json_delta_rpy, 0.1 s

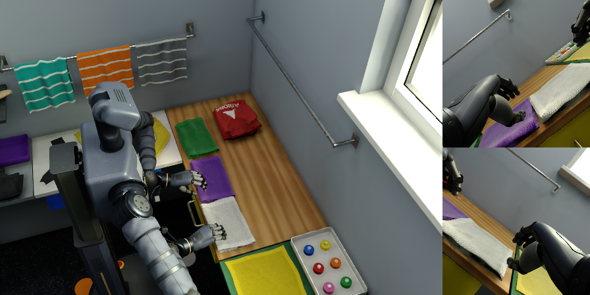R 362 -161 895, 62 19 -76, 73 21 64, 36, tips 15 21 124, 21 72 125, 4 73 125, -12 73 121, -28 75 109. L 353 74 895, 63 -12 -77, -76 14 -64, 36, tips 15 -21 124, 21 -72 125, 4 -72 125, -12 -73 122, -27 -75 109. Base. Camera 137 -1083 2397, 18 66 -73, 96 -27 -1

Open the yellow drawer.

{"base": {"forward": -24.5, "left": -0.1, "turn_left": 0.6}}
